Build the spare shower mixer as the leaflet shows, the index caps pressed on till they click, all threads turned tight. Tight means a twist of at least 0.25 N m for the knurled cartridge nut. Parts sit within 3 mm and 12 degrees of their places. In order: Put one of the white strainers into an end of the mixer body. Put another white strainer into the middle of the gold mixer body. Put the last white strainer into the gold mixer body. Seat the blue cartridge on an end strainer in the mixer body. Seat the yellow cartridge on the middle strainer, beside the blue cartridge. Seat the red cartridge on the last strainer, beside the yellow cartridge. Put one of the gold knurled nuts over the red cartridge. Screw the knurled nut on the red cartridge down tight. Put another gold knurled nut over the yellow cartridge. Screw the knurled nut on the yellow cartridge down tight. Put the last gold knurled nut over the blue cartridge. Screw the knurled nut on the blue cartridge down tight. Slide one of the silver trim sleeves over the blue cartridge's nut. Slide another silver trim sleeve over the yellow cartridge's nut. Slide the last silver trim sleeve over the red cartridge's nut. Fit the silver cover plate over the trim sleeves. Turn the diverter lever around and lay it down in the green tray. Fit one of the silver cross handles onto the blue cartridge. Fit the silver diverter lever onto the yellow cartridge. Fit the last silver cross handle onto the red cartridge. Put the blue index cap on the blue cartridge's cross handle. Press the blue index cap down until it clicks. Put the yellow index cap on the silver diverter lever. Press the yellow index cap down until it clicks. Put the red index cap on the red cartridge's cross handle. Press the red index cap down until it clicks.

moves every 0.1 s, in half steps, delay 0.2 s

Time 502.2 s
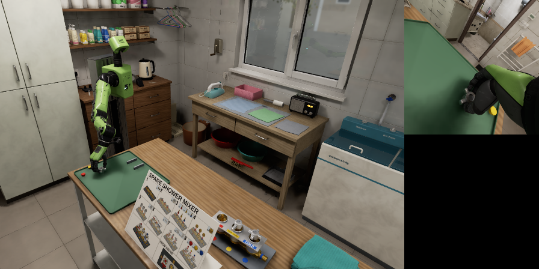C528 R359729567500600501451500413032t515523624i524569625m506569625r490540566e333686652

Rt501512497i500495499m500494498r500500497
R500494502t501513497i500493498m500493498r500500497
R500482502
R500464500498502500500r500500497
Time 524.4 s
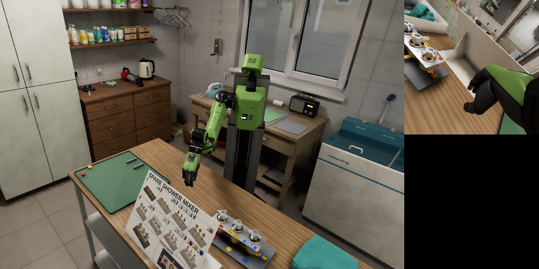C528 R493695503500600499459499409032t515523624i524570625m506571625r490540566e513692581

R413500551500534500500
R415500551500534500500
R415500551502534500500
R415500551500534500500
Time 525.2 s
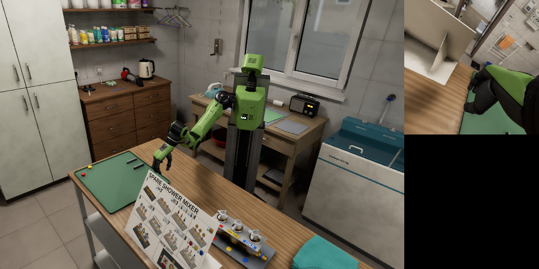C528 R455695524500600499419500441032t515523624i524570625m506571625r490540566e490692594

R431500543500528502500
R442500535500522502500
R456500527500516500500
R476500514500510500500
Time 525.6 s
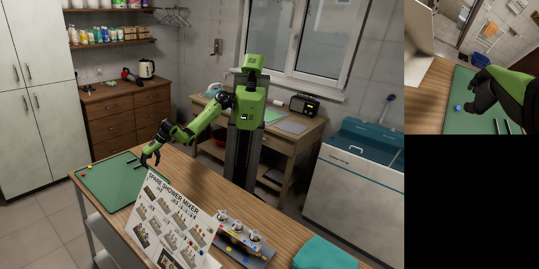C528 R440695533500600500408500461032t515523624i524570625m506571625r490540566e481689600

hold
R500500502
hold
R500502502
R500516502500502500500
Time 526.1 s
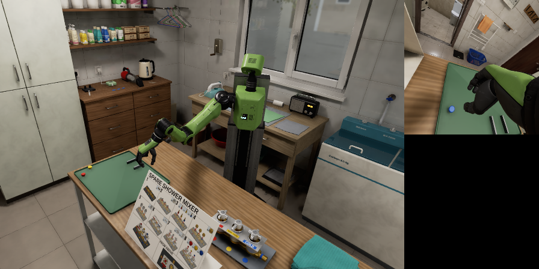C528 R435695535500600500406500466032t515523624i524570625m506571625r490540566e479688602

R502534502
R502552502500502500500
R500566500500502500500
R500578500
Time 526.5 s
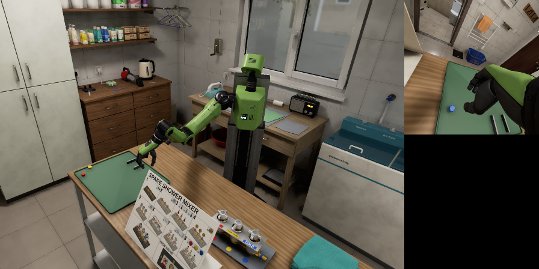C528 R435698536500600500406500467032t515523624i524570625m506571625r490540566e479689603

R502586500
R502584500
R500574500498498500500
R500560500
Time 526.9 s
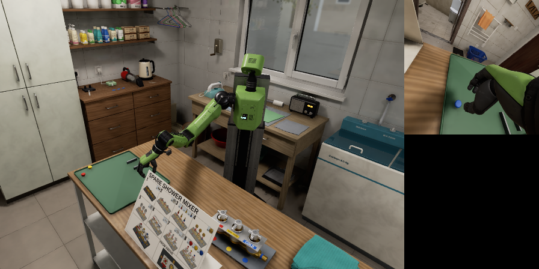C528 R435715536500600500405500468032t515523624i524570625m506571625r490540566e481697608

R500548500500496500500
R500532500
R502518500
R502508500
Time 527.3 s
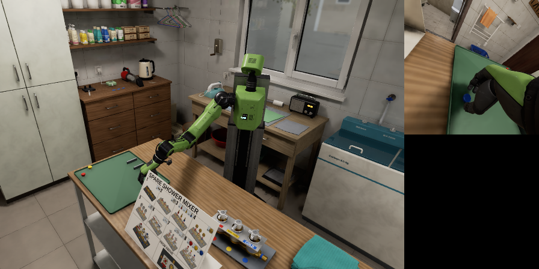C528 R435729536500600500406500467032t515523624i524570625m506571625r490540566e483701611

R500504500
hold
hold
hold
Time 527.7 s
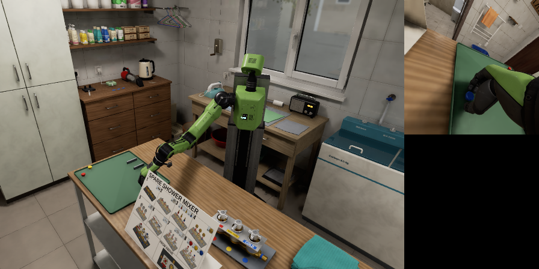C528 R435731536500600500406500466032t515523624i524570625m506571625r490540566e484702612

R500498498t500502500i500499500m500499500
Rt501507498i500497499m500497499r500500499
R502498498t500505500i500495500m500495500r500500501
Rt500504500
Rm500496501r500500501
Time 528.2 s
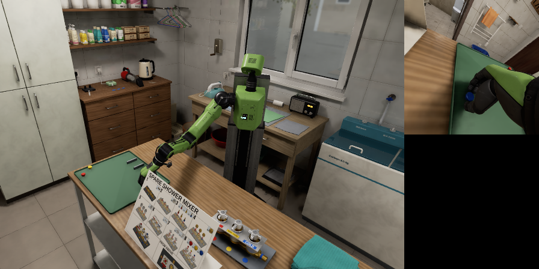C528 R435731536500600500406500466027t515527624i524568625m506569625r490540565e484702612

Rt500503500i500496500m500495500
Rt500503500i500495500m500495500
Rt500504500m500494500
Rt500499500i500495500m500500499
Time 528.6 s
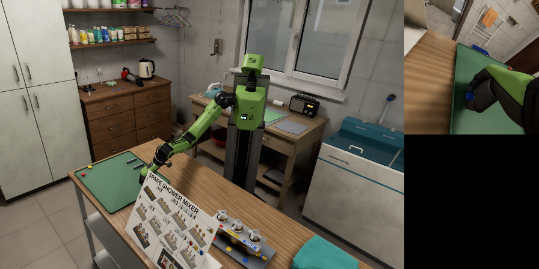C528 R435731535500600500406500466019t515529624i524564625m506564626r490540566e484702612

Rt500505498i500498499m500497498r500500499
Rt501511497i499497499m500495498r500500497
R500498500t501515496i499497498m499494498
R500486500t501510498m499495499r500500497
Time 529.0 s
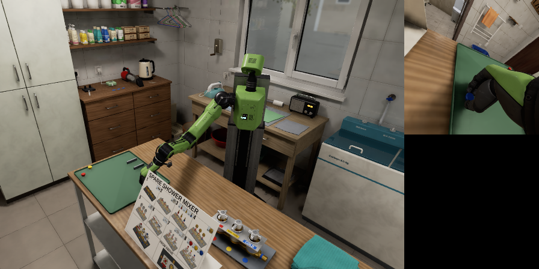C528 R435731535500600500406500466018t515529624i524561625m507562625r490540566e484702612

R500468498m499495498r500500497
R500450498500502500500t500509498i499495499m500494498r500500497
R500434500r500500497
R500414500500502500500t500510497r500500497
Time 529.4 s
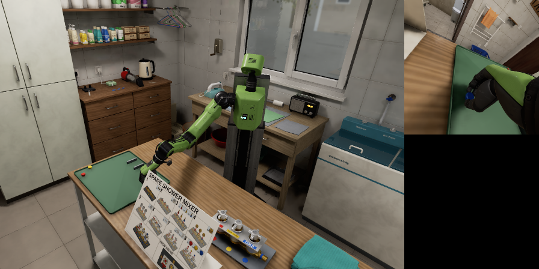C528 R435727535500600500406500466016t516531624i524562625m506562626r490540562e483701611

R500402500t500511497
R500404502r500501497
R500416502500498500500i499495498m500494497
R500432502t501512497i499494498
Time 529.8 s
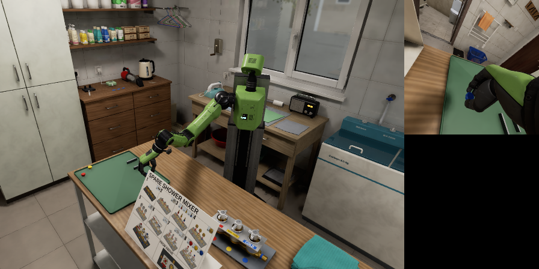C528 R435708535500600500405500468016t515531624i523562625m506562626r490540559e481695606

R500450502r500501499
R500472502t501512496
Rt501513496r499502499
hold
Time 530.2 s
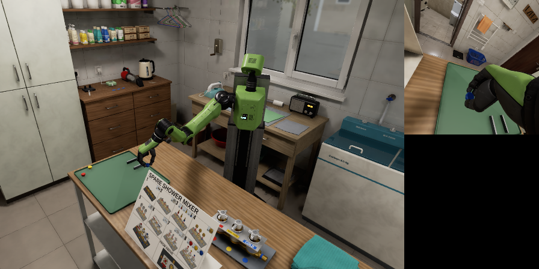C528 R435695536500600500406500467016t515531624i523561625m506562625r490542556e479688602

hold
Rm500493497
Rt501514496
B500500506
B501500515
B502500527
